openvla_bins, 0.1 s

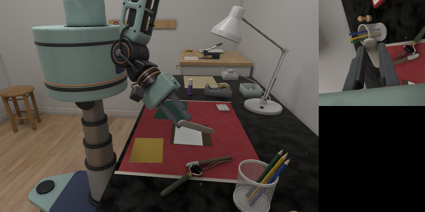R 65 46 469, 60 77 -21, -65 62 43, 18. Camera 418, -1 -91 -41

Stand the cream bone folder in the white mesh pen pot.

133 125 123 117 118 126 1
